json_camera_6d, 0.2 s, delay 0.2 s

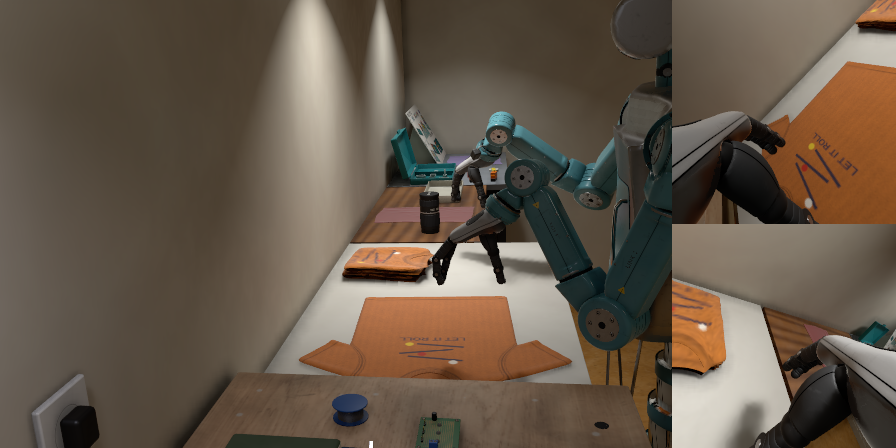R 355 -64 1879, 7 97 25, -52 -18 84, 96, tips 15 -9 124, 21 102 125, 4 103 125. L 257 101 1342, 7 97 25, 96 0 -28, 96, tips 15 9 124, 21 -102 125, 4 -103 125. Base. Camera 609, -7 -97 -25
{"right": {"position": [0.355, -0.064, 1.879], "rotation": [-0.854, 0.186, -0.485, -0.515, -0.184, 0.837], "gripper": 0.096, "thumb": [0.015, -0.009, 0.124], "index": [0.021, 0.102, 0.125], "middle": [0.004, 0.103, 0.125]}, "left": {"position": [0.257, 0.101, 1.342], "rotation": [0.269, -0.261, 0.927, 0.961, 0.004, -0.277], "gripper": 0.096, "thumb": [0.015, 0.009, 0.124], "index": [0.021, -0.102, 0.125], "middle": [0.004, -0.103, 0.125]}, "base": [0.000, 0.000, 0.000]}

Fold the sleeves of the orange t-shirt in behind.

{"right": {"position": [0.309, -0.041, 1.820], "rotation": [-0.756, 0.215, -0.618, -0.651, -0.150, 0.744], "gripper": 0.059, "thumb": [0.015, 0.011, 0.124], "index": [0.021, 0.083, 0.126], "middle": [0.004, 0.082, 0.125]}, "left": {"position": [0.212, 0.115, 1.320], "rotation": [0.228, -0.259, 0.938, 0.971, -0.009, -0.238], "gripper": 0.059, "thumb": [0.015, -0.011, 0.124], "index": [0.021, -0.082, 0.126], "middle": [0.004, -0.082, 0.125]}, "base": [0.000, 0.000, 0.000]}
